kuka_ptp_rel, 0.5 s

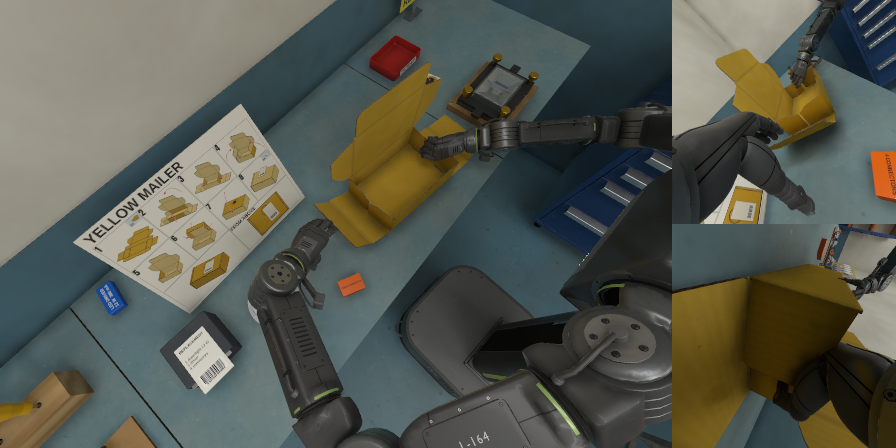R joints 18 44 -50 106 18 -18 -47, 528 -119 46, 88 -3 -47, 3 100 -1, 0, tips 14 33 90, 16 44 92, 5 38 52, -9 36 47, -18 35 42. L joints 48 72 -62 91 129 -55 -76, 479 309 125, 7 -23 -97, -32 92 -24, 81, tips 13 11 103, 17 -89 104, 4 -89 105, -10 -90 102, -23 -88 86. Torso joints 732. Base. Camera 287 425 800, 29 -24 -93, -69 -72 -3

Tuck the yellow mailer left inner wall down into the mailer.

R: PTP_REL {A1 0.03, A2 0.15, A3 0.04, A4 0.27, A5 0.07, A6 -0.16, A7 0.06}
R: GRIP(0.1)
L: PTP_REL {A1 -4.54, A2 -12.44, A3 -0.02, A4 -14.99, A5 9.16, A6 -4.87, A7 -18.83}
L: GRIP(68.4)
L: SET_thumb({thumb_x 0.0, thumb_y -9.6, thumb_z 1.3})
L: SET_index({index_x 0.0, index_y 10.0, index_z 2.0})
L: SET_middle({middle_x -0.3, middle_y 8.4, middle_z 0.1})
L: SET_ring({ring_x 0.0, ring_y 9.4, ring_z 0.1})
L: SET_little({little_x -0.1, little_y 6.8, little_z 3.5})
SET_torso({t1 -1.4})
